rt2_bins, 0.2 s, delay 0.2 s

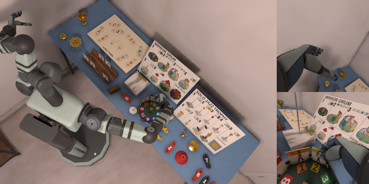R 441 -446 113, -5 55 -83, 100 8 -1, 0, tips 13 33 104, 21 43 106, 5 44 104, -9 36 47. L 388 429 488, 83 -31 -46, -38 -92 -8, 81, tips 13 10 103, 18 -89 104, 3 -89 105, -11 -90 102. Base. Camera -100 -440 1586, 34 7 -94, 44 -89 9

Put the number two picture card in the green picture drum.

0 125 135 128 130 128 147 254 128 128 128 128 128 128 128 128 128 128 128 128 128 128 128 128 128 128 0 128 128 128 128 128 128 128 128 128 128 128 128 128 128 128
